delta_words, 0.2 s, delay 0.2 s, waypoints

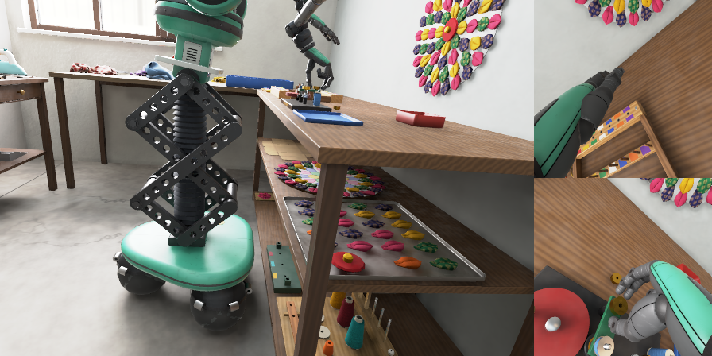R 195 33 1264, 0 100 0, 100 0 9, 35, tips 15 22 125, 23 71 125, 6 72 125, -10 41 66, -21 39 60. L 213 -138 1572, 0 100 0, -100 0 -7, 29, tips 56 -104 74, 27 -143 97, 5 -153 102, -18 -145 97, -39 -121 88. Base. Camera 916, 3 31 95, 100 -9 0

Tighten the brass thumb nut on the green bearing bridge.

R right 0 ccw 29 close 19t501515497i500493499m500492498r500500497l501500497 L away 1 tipaway 0 open 1t500500500i500499500m500500500r500500500l500498497 B501500500
